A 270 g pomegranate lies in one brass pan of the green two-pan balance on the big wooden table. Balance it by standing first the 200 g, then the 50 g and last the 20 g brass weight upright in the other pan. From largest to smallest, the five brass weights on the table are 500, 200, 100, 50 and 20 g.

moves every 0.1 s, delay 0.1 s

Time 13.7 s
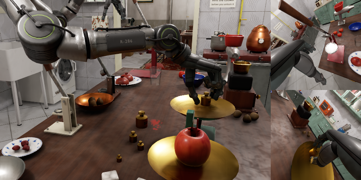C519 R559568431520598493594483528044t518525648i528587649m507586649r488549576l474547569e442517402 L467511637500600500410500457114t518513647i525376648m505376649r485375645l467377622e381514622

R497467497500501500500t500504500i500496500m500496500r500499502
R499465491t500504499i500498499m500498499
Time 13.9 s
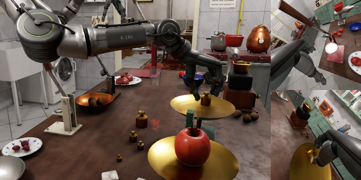C519 R559564431520598493594483528043t518525648i528587649m507586649r488549577l475547570e442516400 L467511637500600500410500457114t518513647i525376648m505376649r485375645l467377622e381514622

R500470483500501501500t501509498i499495499m500496499r500500499l500500499
R501478475500501501500t500501500i500498500m500498500r500500501l500500501
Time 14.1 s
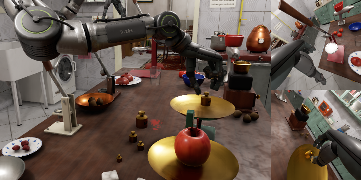C519 R559559431520598493595482528038t518528648i528584649m507584649r488548578l475547571e443514398 L467511637500600500410500457114t518513647i525376648m505376649r485375645l467377622e381514622

R494491473501502501500t500503500i500498500m500498500r499500500l501500500
R484503475501503502500t500509498i500495499m500495499r500500497l500500498
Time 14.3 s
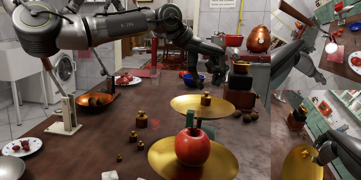C519 R559555427520598493595483527032t518532647i528582649m507582648r488548578l475547570e443511395 L467511637500600500410500457114t518513647i525376648m505376649r485375645l467377622e381514622

R468512484501504502500t500499500i500500501m501500500r500500501l501500500
R452516494501505503500i500501501r500500501l500500501
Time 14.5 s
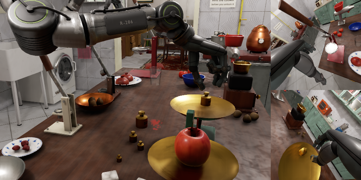C519 R559555424519598493595483526032t518531648i528582649m507582649r488548578l475547571e442510392 L467511637500600500410500457114t518513647i525376648m505376649r485375645l467377622e381514622

R438518504501506504500
R430516511502507504500t500497501m500501501
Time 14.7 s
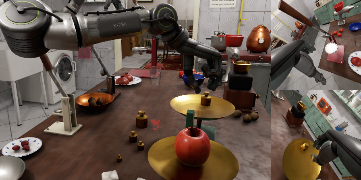C519 R552558421517598493596485523031t518533647i528581650m508581648r488548578l475547570e437511388 L467511637500600500410500457114t518513647i525376648m505376649r485375645l467377622e381514622

R427512515502508504500
R426508517502509505500
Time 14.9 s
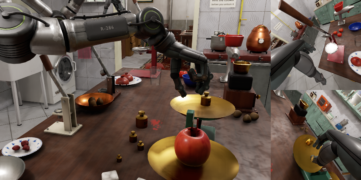C519 R542560422515599493597487520034t518530648i528582650m508582649r488548579l475547571e430514384 L467511637500600500410500457114t518513647i525376648m505376649r485375645l467377622e381514622

R425502517502509505500
R425497515503508505500
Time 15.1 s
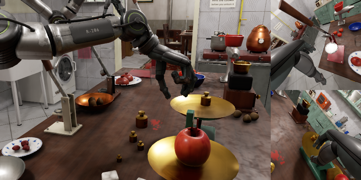C519 R531562424513599494598488515034t518530648i528582650m508582649r488548579l475547571e422516382 L467511637500600500410500457114t518513647i525376648m505376649r485375645l467377622e381514622

R427493510503508505500
R433489502503507505500
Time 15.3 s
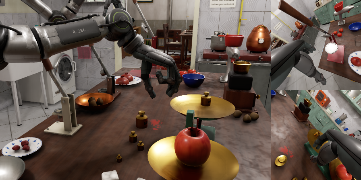C519 R519562427510599494599490510034t518530648i528582650m508582649r488548579l475547571e415518379 L467511637500600500410500457114t518513647i525376648m505376649r485375645l467377622e381514622

R446489491502506505500
R462491480502505504500
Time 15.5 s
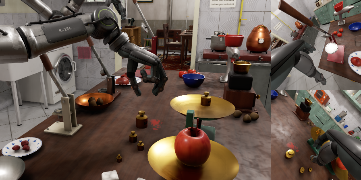C519 R508561428508600496599492506034t518530648i528582650m508582649r488548579l475547571e409518376 L467511637500600500410500457114t518513647i525376648m505376649r485375645l467377622e382514622

R480499470502505504500
R497511462502506503500
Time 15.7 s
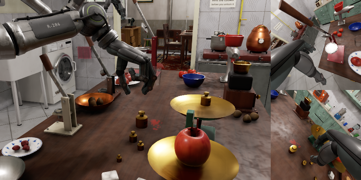C519 R501560426506600497600494503034t518530648i528582650m508582649r488548579l475547571e405515371 L467511637500600500410500457114t518513647i525376648m505376649r485375645l467377622e382514622

R508527459502506504500
R515543460502507503500
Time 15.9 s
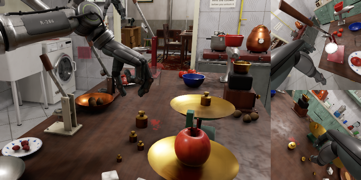C519 R499560422505600497600495501034t518530648i528582650m508582649r488548579l475547571e404510366 L467511637500600500410500457114t518513647i525376648m505376649r485375645l467377622e382514622

R515553468502506503500
R512558477501505502500
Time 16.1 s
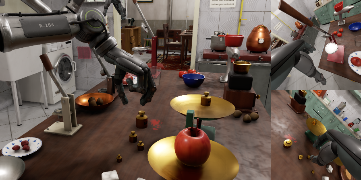C519 R502566414502600499600498497034t518530648i528582650m508582649r488548579l475547571e403509365 L467511637500600500410500457114t518513647i525376648m505376649r485375645l467377622e382514622

R507554487501503501500
R503543493
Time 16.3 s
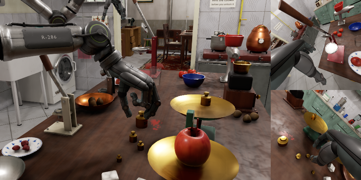C519 R504575409500600500600500494034t518530648i528582650m508582649r488548579l475547571e403513368 L467511637500600500410500457114t518513647i525376648m505376649r485375645l467377622e382514622

R500529498
hold
